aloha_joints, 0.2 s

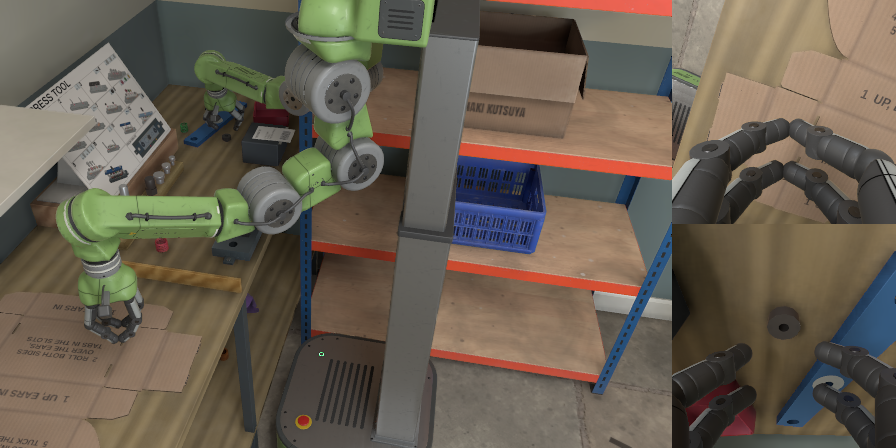R joints 21 3 46 46 8 -100 4, 529 -471 58, 4 -43 -90, 99 11 -1, 46, tips 18 -31 147, 18 31 146, -18 31 147, -18 -31 147. L joints 40 -17 79 47 126 140 -70, 400 466 150, 0 0 -100, 91 41 0, 0, tips 18 10 146, 18 -3 146, -18 -6 146, -18 7 146. Torso joints 761. Base. Camera -97 1131 985, 13 -78 -62, -98 -19 3
[0.700, -0.299, 1.373, 0.825, 2.201, 2.439, -1.220, 0.00, 0.018, 0.010, 0.146, 0.018, -0.003, 0.146, -0.018, -0.006, 0.146, -0.018, 0.007, 0.146, 0.365, 0.054, 0.804, 0.798, 0.144, -1.750, 0.072, 0.36, 0.018, -0.031, 0.147, 0.018, 0.031, 0.146, -0.018, 0.031, 0.147, -0.018, -0.031, 0.147, 0.761, 0.000, 0.000, 0.000]

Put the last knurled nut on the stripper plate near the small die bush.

[0.699, -0.298, 1.373, 0.825, 2.200, 2.439, -1.220, 0.00, 0.018, 0.008, 0.146, 0.018, 0.001, 0.145, -0.018, -0.004, 0.145, -0.018, 0.004, 0.145, 0.364, 0.063, 0.774, 0.787, 0.119, -1.701, 0.062, 0.36, 0.018, -0.031, 0.147, 0.018, 0.031, 0.146, -0.018, 0.030, 0.146, -0.018, -0.030, 0.146, 0.761, 0.000, 0.000, 0.000]
